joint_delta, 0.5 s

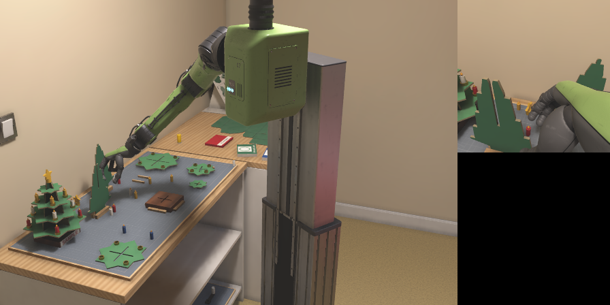R joints -34 57 63 3 116, 294 -622 134, 43 23 -87, 51 -86 2, 42, tips 15 18 124, 23 75 125, 6 75 125, -10 40 66. Torso joints 925. Base. Camera 842 1081 949, -50 -78 -38, -84 54 -1

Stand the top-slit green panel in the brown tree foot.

R557458448525436501t500500500i500500500m500500500r500500500 B500500500
